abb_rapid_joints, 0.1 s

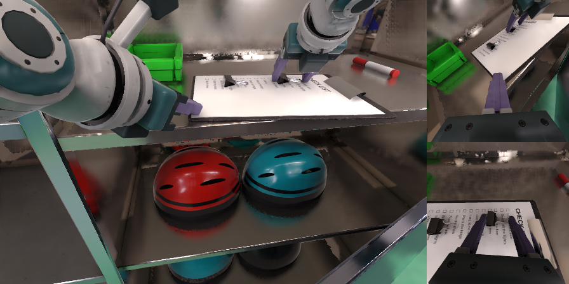R joints 83 100 -109 120 25 -69 -78, 286 -533 864, 38 -64 -66, -86 -51 0, 51. L joints 55 -20 -74 51 69 -29 139, 351 -296 863, 19 -86 -47, -96 -7 -26, 0. Torso joints 491. Head -54 33. Camera 152 -73 996, 49 -68 -55, -81 -58 0
T_ROB_R: MoveAbsJ [83.1,100.1,-108.9,120.1,25.0,-69.0,-77.7], vmax, fine, tool0;
T_ROB_R: g_MoveTo 51.2;
T_ROB_L: MoveAbsJ [55.3,-19.8,-74.1,50.8,68.6,-29.3,138.9], vmax, fine, tool0;
T_ROB_L: g_MoveTo 0.0;
Set_torso [490.9];
Set_head [-54.3,33.2];

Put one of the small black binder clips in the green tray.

T_ROB_R: MoveAbsJ [83.1,100.3,-108.9,120.1,25.1,-69.0,-77.7], vmax, fine, tool0;
T_ROB_R: g_MoveTo 19.8;
T_ROB_L: MoveAbsJ [55.3,-20.0,-74.4,50.5,68.1,-29.6,139.4], vmax, fine, tool0;
